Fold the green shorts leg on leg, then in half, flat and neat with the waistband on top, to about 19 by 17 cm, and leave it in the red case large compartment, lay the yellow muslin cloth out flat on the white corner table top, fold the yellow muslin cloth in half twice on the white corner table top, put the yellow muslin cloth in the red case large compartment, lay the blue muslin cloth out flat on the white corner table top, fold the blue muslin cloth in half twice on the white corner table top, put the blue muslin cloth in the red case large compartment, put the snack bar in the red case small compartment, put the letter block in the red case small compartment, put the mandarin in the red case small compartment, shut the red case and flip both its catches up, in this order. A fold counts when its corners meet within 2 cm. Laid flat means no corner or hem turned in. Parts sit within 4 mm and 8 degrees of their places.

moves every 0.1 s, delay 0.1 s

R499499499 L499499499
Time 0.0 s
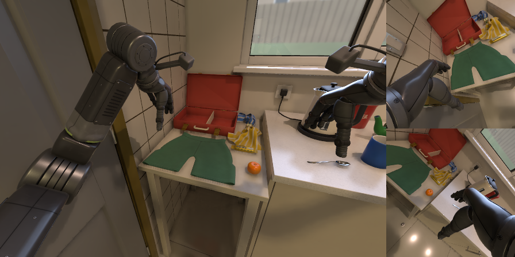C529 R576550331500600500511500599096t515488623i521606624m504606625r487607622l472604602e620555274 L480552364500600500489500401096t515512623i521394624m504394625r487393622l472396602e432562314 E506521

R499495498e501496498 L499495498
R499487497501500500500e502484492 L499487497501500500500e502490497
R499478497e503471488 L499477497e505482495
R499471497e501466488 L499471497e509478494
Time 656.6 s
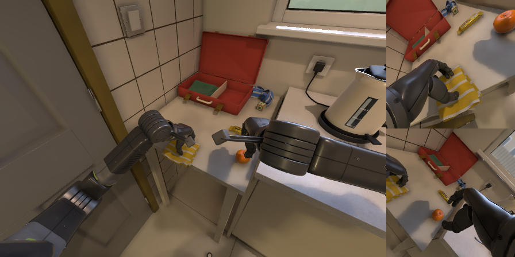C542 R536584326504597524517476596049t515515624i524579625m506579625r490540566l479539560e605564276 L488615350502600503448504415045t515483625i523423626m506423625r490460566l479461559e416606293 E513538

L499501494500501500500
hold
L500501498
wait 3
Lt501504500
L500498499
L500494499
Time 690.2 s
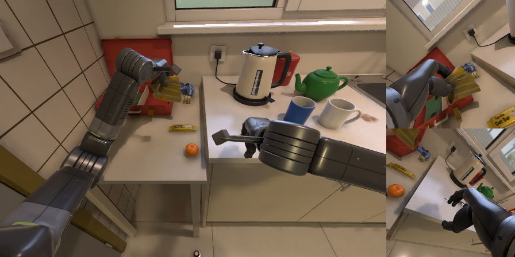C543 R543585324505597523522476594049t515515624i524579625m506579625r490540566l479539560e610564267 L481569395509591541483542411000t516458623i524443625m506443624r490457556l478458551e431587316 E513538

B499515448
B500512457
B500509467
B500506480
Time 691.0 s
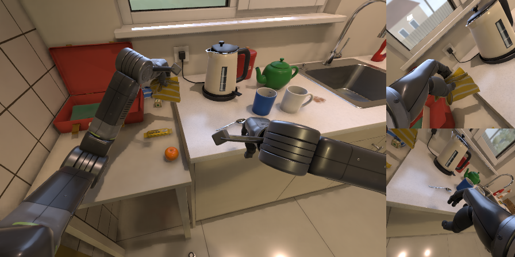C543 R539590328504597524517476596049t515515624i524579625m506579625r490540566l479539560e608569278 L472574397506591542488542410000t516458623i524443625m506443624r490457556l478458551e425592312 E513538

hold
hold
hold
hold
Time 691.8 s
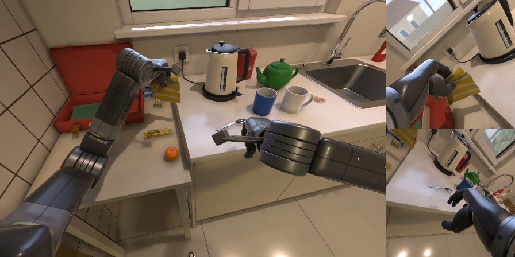C543 R539590328504597524517476596049t515515624i524579625m506579625r490540566l479539560e607569278 L472574397506591542487542410000t516458623i524443625m506443624r490457556l478458551e425592312 E515537

E590464
E598461
E584466
E553479
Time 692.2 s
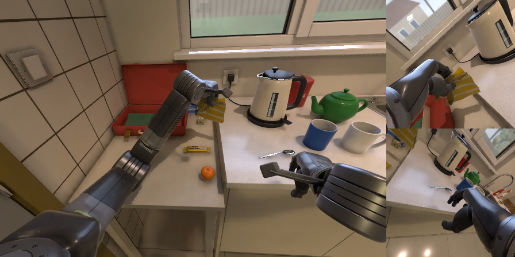C537 R562592312510597522541476588049t515515624i524579625m506579625r490540566l479539560e615572245 L515576395517591539465542416000t516458623i524443625m506443624r490457556l478458551e448595325 E535529

hold
hold
hold
hold
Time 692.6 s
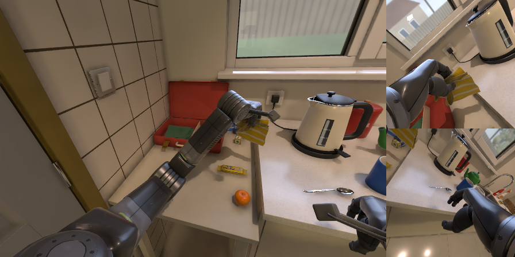C530 R582590295515597519561476575049t515515624i524579625m506579625r490540566l479539560e618570218 L557574387526591533446542427000t516458623i524443625m506443624r490457556l478458551e475593336 E542526

hold
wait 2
Le509506494
Le518512489
Le523514486
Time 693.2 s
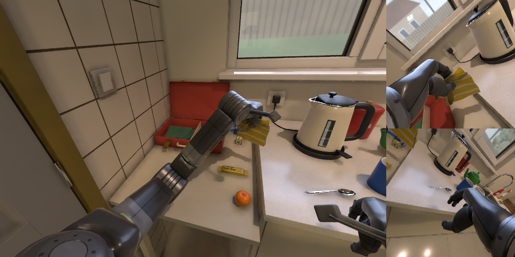C529 R587594297515597519561476575049t515515624i524579625m506579625r490540566l479539560e623573220 L562578389526591533446542427000t516458623i524443625m506443624r490457556l478458551e483599336 E542526

Le518510489
hold
hold
hold
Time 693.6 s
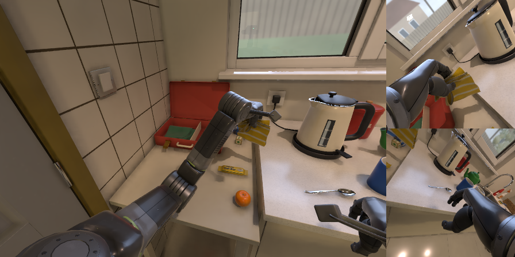C530 R582590295515597519562476575049t515515624i524579625m506579625r490540566l479539560e617570217 L557574387526591533445542428000t516458623i524443625m506443624r490457556l478458551e483598331 E542526

hold
hold
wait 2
L495499502500499500500
L490499505
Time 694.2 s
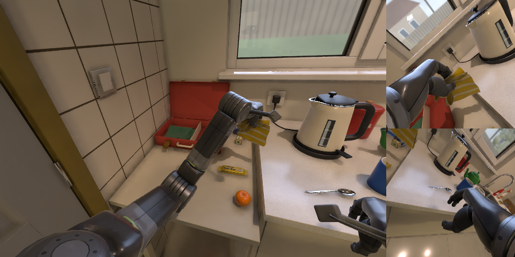C530 R582590295515597519562476575049t515515624i524579625m506579625r490540566l479539560e618570217 L557574387526591533445542428000t516458623i524443625m506443624r490457556l478458551e482598331 E542526

L483499509500498500500
L479499512500497500500
L476500514500496500500
L475501515500496500500
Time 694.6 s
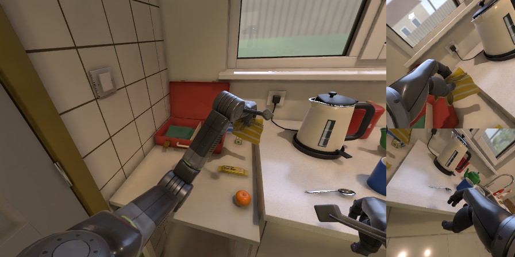C530 R582590295515597519562476575049t515515624i524579625m506579625r490540566l479539560e618570217 L550575391525591534448542426000t516458623i524443625m506443624r490457556l478458551e478598333 E542526

L474501516501496500500
L474500517501496500500
L474500516500496500500
L474500516500496500500
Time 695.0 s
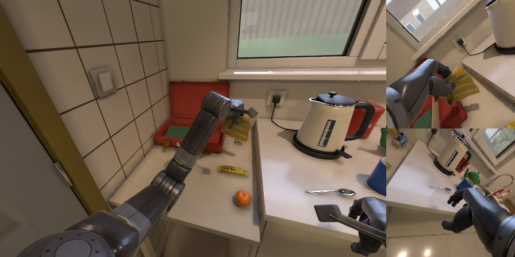C530 R582590295515597519562476575049t515515624i524579625m506579625r490540566l479539560e618570217 L540575398523591536452542423000t516458623i524443625m506443624r490457556l478458551e472599334 E542526

L475501516500496500500
L475501517501495501500
L476501517500495501500
L476500517500496500500
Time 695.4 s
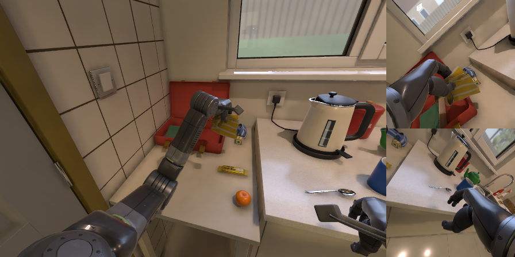C529 R587594297515597519561476575049t515515624i524579625m506579625r490540566l479539560e623573220 L534580408520591537457542420000t516458623i524443625m506443624r490457556l478458551e471602336 E542526

L475500517500497500500
L475501517501497500500
L475501517501497500500
L475501518501497500500
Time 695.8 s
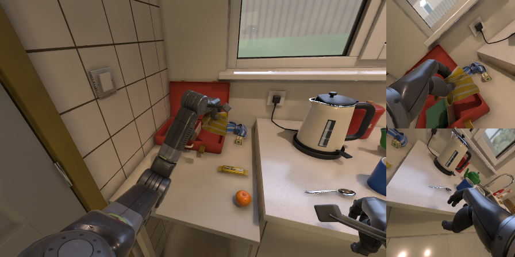C529 R587594297515597519561476575049t515515624i524579625m506579625r490540566l479539560e623573219 L524580415518591538461542418000t516458623i524443625m506443624r490457556l478458551e466601337 E542526

L474501518500497500500
L474501517500497500500
L474501517500497500500
L475500518500496500500
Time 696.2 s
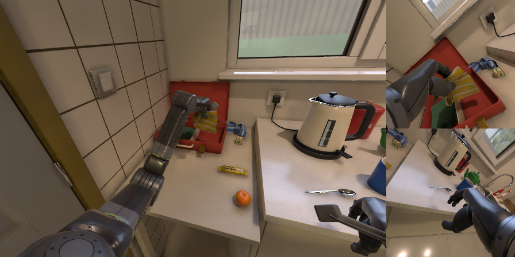C529 R587594297515597519561476575049t515515624i524579625m506579625r490540566l479539560e623573219 L514582423517591539464542417000t516458623i524443625m506443624r490457556l478458551e461600338 E542526

L475501518500497500500
L475501518501497500500
L476502519501497500500
L477502519501497500500
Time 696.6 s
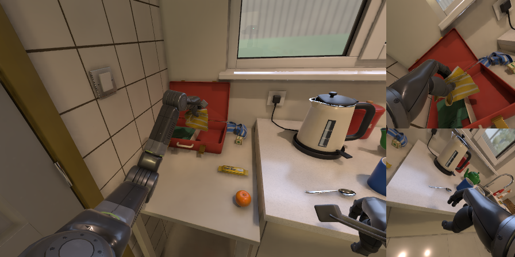C529 R587594297515597519561476575049t515515624i524579625m506579625r490540566l479539560e623573219 L503583431515591540468542415000t516458623i524443625m506443624r490457556l478458551e457597339 E542526

L478501519500497500500
L478502519500497500500
L480502520500497500500
L481503520501497500500
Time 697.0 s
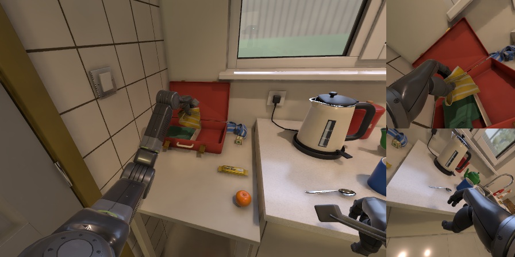C529 R587594297515597519561476575049t515515624i524579625m506579625r490540566l479539560e623573219 L494584439514591540471542414000t516458623i524443625m506443624r490457556l478458551e456594340 E542526

L483504520501497500500
L484504521
L485506522
L487507523500499500500
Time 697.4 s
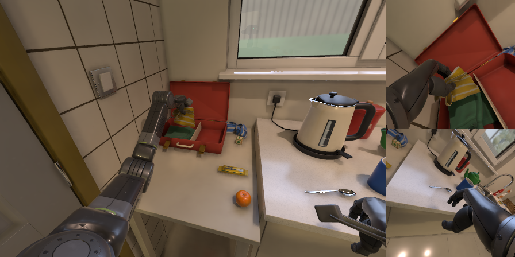C529 R587594297515597519561476575049t515515624i524579625m506579625r490540566l479539560e623573219 L487587449512591540474542413000t516458623i524443625m506443624r490457556l478458551e456589342 E542526

L489509523
L491509522
L493508517
L495505512
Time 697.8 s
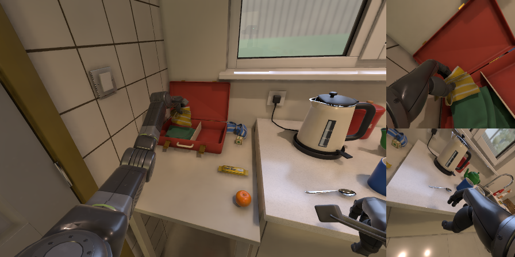C529 R587594297515597519561476575049t515515624i524579625m506579625r490540566l479539560e623573219 L483591458512591540475542413000t516458623i524443625m506443624r490457556l478458551e460581345 E542526

hold
L500499501
hold
hold
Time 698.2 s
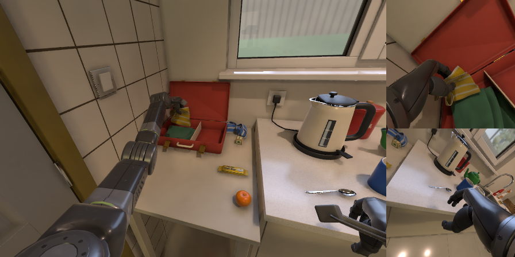C529 R587594297515597519561476575049t515515624i524579625m506579625r490540566l479539560e623573219 L482592461512591540475542413000t516458623i524443625m506443624r490457556l478458551e461578346 E542526

L500498498
hold
hold
L501497497
hold
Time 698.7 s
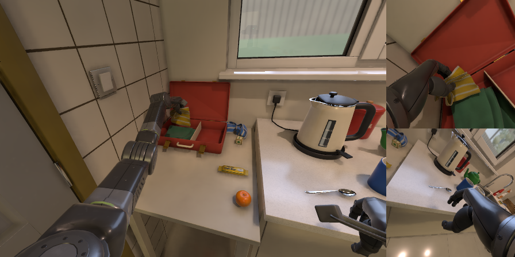C529 R587594297515597519561476575049t515515624i524579625m506579625r490540566l479539560e623573219 L482592461512591540475542413000t516458623i524443625m506443624r490457556l478458551e461578346 E542526

hold
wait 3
L500498499
L501499500501500500500
L502499502502500500500
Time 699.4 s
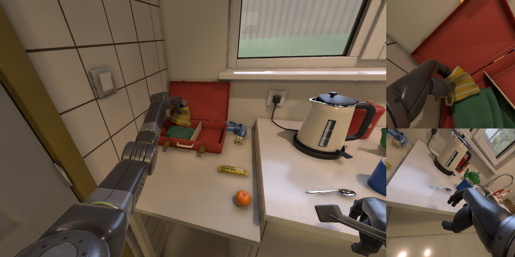C529 R587594297515597519561476575049t515515624i524579625m506579625r490540566l479539560e623573219 L482592461512591540475542413000t516458623i524443625m506443624r490457556l478458551e461578346 E542526

L502499503502500500500
L502499504502500500500
L502500504502500499500
L502500504503500499500
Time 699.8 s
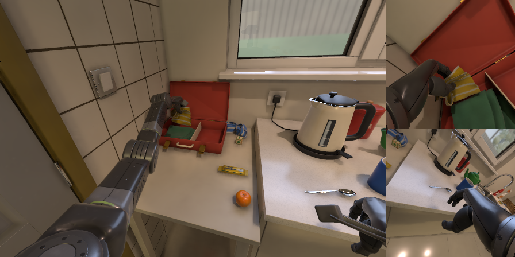C529 R587594297515597519561476575049t515515624i524579625m506579625r490540566l479539560e623573219 L483593463512590543475544414000t516458623i524443625m506443624r490457556l478458551e462576346 E542526

L501499503503500499500
L502500503503500500500
L502500503503500499500
L502501503504500499500
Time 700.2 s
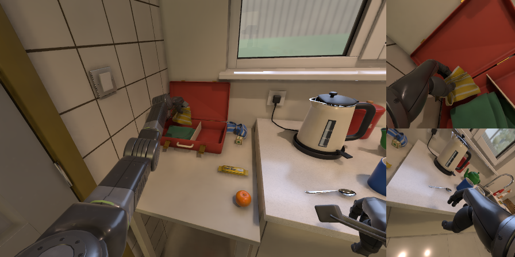C529 R587594297515597519561476575049t515515624i524579625m506579625r490540566l479539560e623573219 L484593465513588546475548416000t516458623i524443625m506443624r490457556l478458551e463575347 E542526

L501501502504500499500
L501503501504500499500
L501503500503500499500
L500504498503500500500
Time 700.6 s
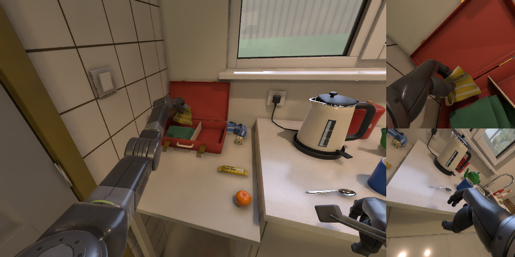C529 R587594297515597519561476575049t515515624i524579625m506579625r490540566l479539560e623573219 L484595467515585550476552418000t516458623i524443625m506443625r490457556l478458551e464576346 E542526

L500503496501500500500
L499503494
L498501493499500500500
L498502493
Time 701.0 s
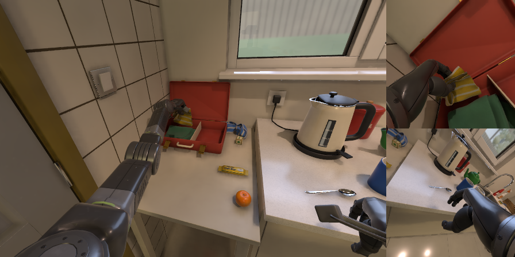C529 R587594297515597519561476575049t515515624i524579625m506579625r490540566l479539560e623573219 L484597466515585551476553419000t516458623i524443625m506443625r490457556l478458551e462580345 E542526

L499502493499500500500
L499502494499500500500
L498501494
L498501493499500501500
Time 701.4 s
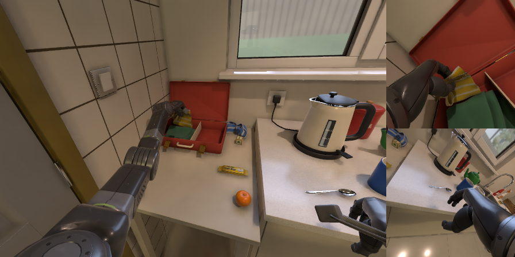C529 R587594297515597519561476575049t515515624i524579625m506579625r490540566l479539560e623573219 L484598464515585550476552418000t516458623i524443625m506443625r490457556l478458551e461584344 E542526

L498501493
L499500493
L499501493499500500500
L499501493
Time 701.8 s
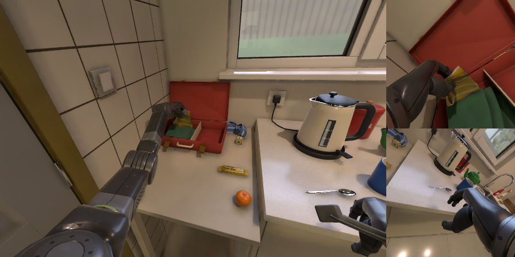C529 R587594297515597519561476575049t515515624i524579625m506579625r490540566l479539560e623573219 L483599462514586549475551418000t516458623i524443625m506443625r490457556l478458551e459587343 E542526

L498501494499500500500
L498501493
L498501493
L499501493499500500500
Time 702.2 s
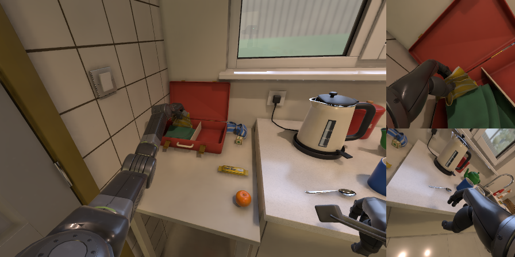C529 R587594297515597519561476575049t515515624i524579625m506579625r490540566l479539560e623573219 L482601460514587548475550417000t516458623i524443625m506443625r490457556l478458551e457590342 E542526

L499501493
L499501493
L499501493
L499501494
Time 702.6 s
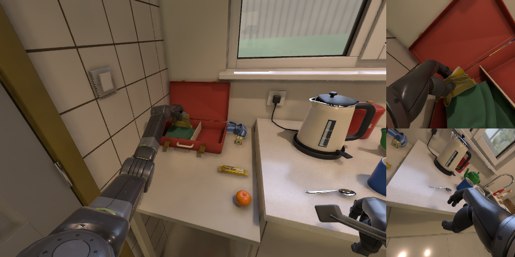C529 R587594297515597519561476575049t515515624i524579625m506579625r490540566l479539560e623573219 L482602458514587547475549416000t516458623i524443625m506443625r490457556l478458551e456592341 E542526

L499502494499500501500
L498502494
L498502494
L499502494
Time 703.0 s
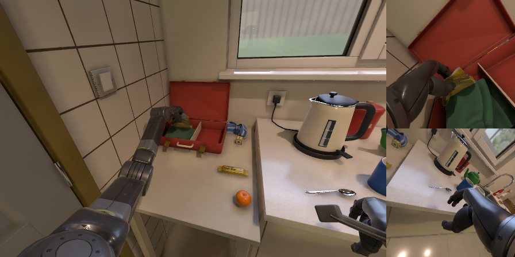C529 R587594297515597519561476575049t515515624i524579625m506579625r490540566l479539560e623573219 L481603456513588546475548416000t516458623i524443625m506443625r490457556l478458551e454594340 E542526

L499502494
L499502494
L499503494499500500500
L499502494
